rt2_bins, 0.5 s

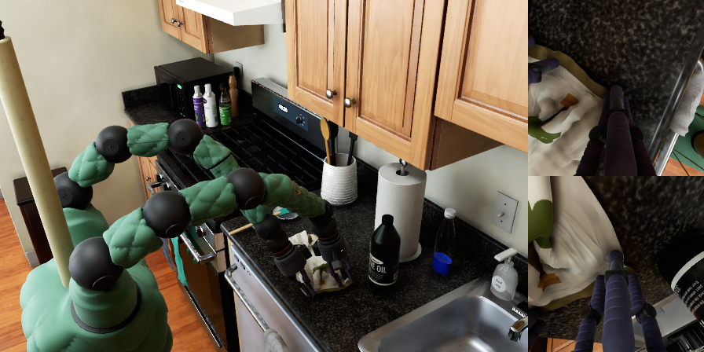R 706 -198 19, 19 -28 -94, 98 9 18, 31. L 587 -188 20, 32 -42 -85, -71 -70 8, 4. Camera -7 -1103 1027, 39 78 -49, 88 -48 -5

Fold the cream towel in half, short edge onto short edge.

0 128 128 127 128 127 128 207 134 128 128 128 128 128 255
